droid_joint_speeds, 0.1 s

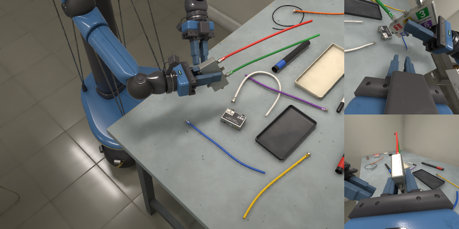R joints 14 3 78 90 -67 74, 562 -128 172, 60 80 -7, 80 -59 12, 24. L joints -30 -7 99 24 -40 -6, 478 -78 128, 56 -62 -55, -54 -78 32, 19. Torso joints 775. Base. Camera 876 -720 932, -35 44 -83, 79 61 -1

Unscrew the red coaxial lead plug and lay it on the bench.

[0.00, 0.00, 0.00, 0.00, 0.00, 0.00, 0.99, 0.50, 0.19, -0.44, 2.01, -0.13, -1.55, 0.80, 0.000, 0.000, 0.000, 0.00]
